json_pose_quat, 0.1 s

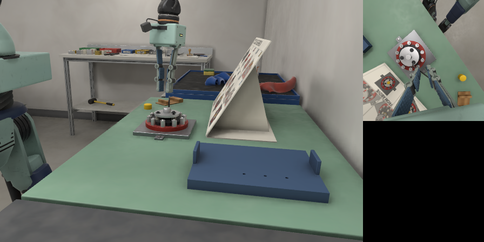R 428 242 971, -4 -9 -100, -92 40 0, 22. Base. Camera 623 -681 1137, -14 95 -29, 99 15 2
{"arm": {"position": [0.428, 0.242, 0.971], "rotation": [0.039, 0.546, -0.836, 0.026], "gripper": 0.022}, "base": [0.000, 0.000, 0.000]}

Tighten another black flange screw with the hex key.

{"arm": {"position": [0.435, 0.233, 0.969], "rotation": [0.052, 0.658, -0.750, 0.047]}}
